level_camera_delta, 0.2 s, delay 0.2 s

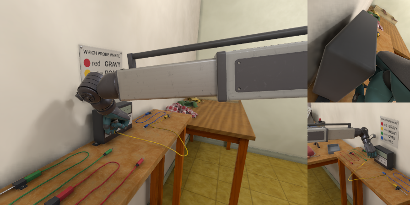R -148 257 564, -11 99 8, 52 -1 85, 0, tips 14 38 104, 19 56 103, 7 33 70, -8 29 64, -17 31 57. Base. Camera 293, 1 22 98, 100 -3 0

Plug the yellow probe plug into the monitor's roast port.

R502501499500499500501t506518486i504482486m500500499r500500499l500500501 B500500500
